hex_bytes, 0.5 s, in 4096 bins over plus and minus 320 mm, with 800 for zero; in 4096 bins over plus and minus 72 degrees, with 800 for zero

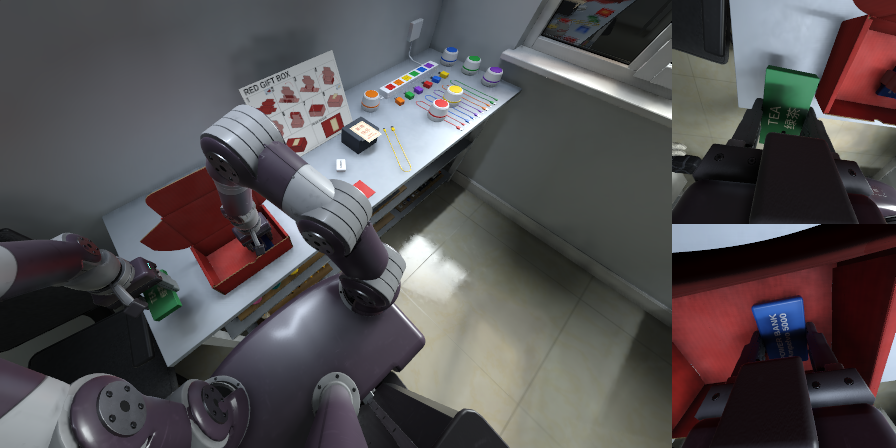R -251 692 336, -5 100 7, 77 0 63, 58. L -419 559 133, 0 100 0, 77 0 63, 55. Base. Camera 711, 0 86 50, 100 0 0

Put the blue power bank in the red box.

8008018047FE80580439C800800800800800800773800800800
